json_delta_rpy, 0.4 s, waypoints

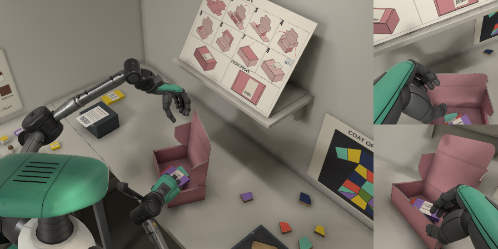R 478 72 891, 41 39 -83, 91 -8 41, 21, tips 15 29 125, 21 64 126, 4 65 126, -12 65 121, -27 67 109. L 611 107 1100, -7 -38 -92, -98 20 -1, 36, tips 15 -21 124, 21 -72 125, 4 -73 125, -13 -73 122, -27 -74 110. Base. Camera -155 -522 1972, 58 45 -68, 62 -78 0

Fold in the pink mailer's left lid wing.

{"right": {"position": {"x": 22.9, "y": 24.2, "z": -1.3}, "rotation": {"roll": -4.2, "pitch": 17.4, "yaw": -19.0}, "thumb": {"thumb_x": -0.3, "thumb_y": -0.6, "thumb_z": 0.3}, "index": {"index_x": 0.0, "index_y": -0.3, "index_z": 0.6}, "middle": {"middle_x": -0.1, "middle_y": -0.1, "middle_z": -0.2}, "little": {"little_x": -0.3, "little_y": -0.3, "little_z": 0.0}}, "left": {"position": {"x": 0.0, "y": 0.2, "z": -0.2}, "thumb": {"thumb_x": 0.1, "thumb_y": 0.1, "thumb_z": 0.0}, "index": {"index_x": 0.0, "index_y": 0.3, "index_z": -0.6}, "middle": {"middle_x": 0.0, "middle_y": 0.2, "middle_z": -0.2}, "ring": {"ring_x": 0.0, "ring_y": -0.2, "ring_z": 0.0}, "little": {"little_x": 0.0, "little_y": -0.2, "little_z": 0.0}}, "base": {"forward": 0.2, "left": 0.1, "turn_left": 0.0}}
